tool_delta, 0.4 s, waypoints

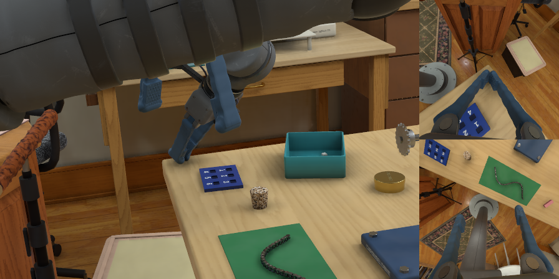R -47 253 803, 0 100 0, 70 0 -71, 124. L -88 451 1179, -50 79 36, 58 0 82, 0. Camera 468, -3 34 94, 100 8 0

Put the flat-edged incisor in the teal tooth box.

L517497513500500500500
